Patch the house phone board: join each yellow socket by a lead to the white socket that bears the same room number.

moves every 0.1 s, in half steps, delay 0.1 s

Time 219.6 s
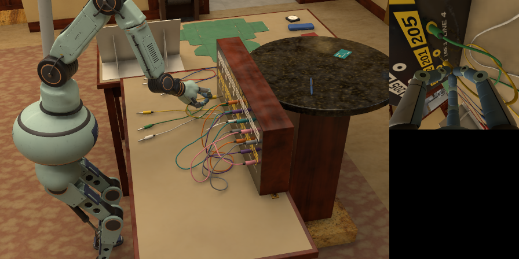C534 R500735653566557548426560531006t500484647i509501645m492501645e423620634

R506502503
R510500501
R515500503
R519500505
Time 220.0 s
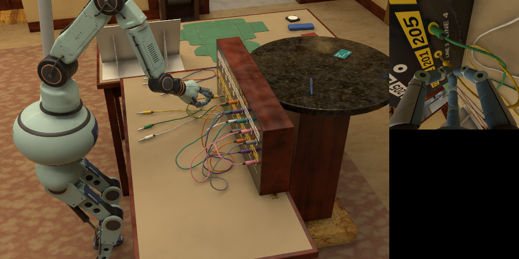C534 R502735653568556547427561532006t500484647i509501645m492501645e424621635

R524498505
R524498502500502500500
R526498501
R532496502
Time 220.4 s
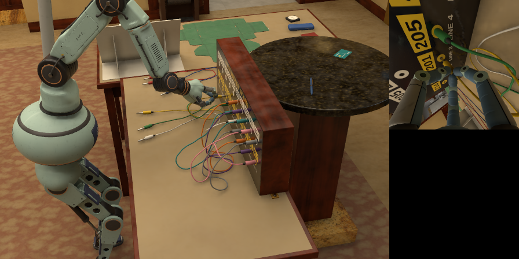C534 R506735654568557547427561532006t500485647i509502645m492502645e425622636

R533498504
R534498506
R532502507
R522502506
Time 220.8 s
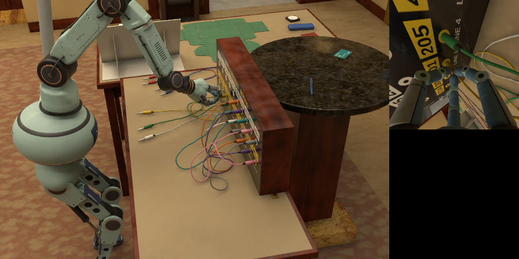C534 R511734655568557547427561532007t500485647i510503645m493504645e427623636

R519500505
hold
hold
R502502503t500499500i505504502m492503502
R488502500m491504502
